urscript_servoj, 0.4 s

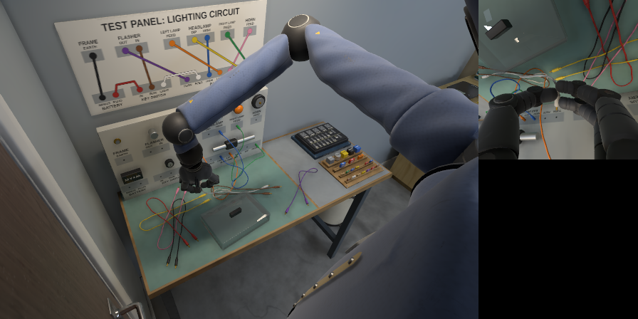R joints 95 19 -116 106 -77 -17 119, 735 -82 129, 24 -22 -95, 52 85 -6, 0, tips 0 -12 159, 15 5 161, -15 11 160. Torso joints 877. Base. Camera 110 247 912, 57 -47 -68, -62 -79 3
servoj([1.6612, 0.3277, -2.0300, 1.8572, -1.3500, -0.2978, 2.0784])
rq_move(255)
set_thumb([0.000, -0.012, 0.159])
set_index([0.015, 0.005, 0.161])
set_middle([-0.015, 0.011, 0.160])
set_torso([0.877])
set_base([0.000, 0.000, 0.0000])

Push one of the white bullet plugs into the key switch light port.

servoj([1.6325, 0.2248, -2.0971, 1.6858, -1.1926, -0.4162, 1.7126])
set_thumb([0.000, 0.001, 0.151])
set_index([0.015, -0.007, 0.154])
set_middle([-0.015, 0.001, 0.155])
set_base([0.000, 0.000, -0.0001])
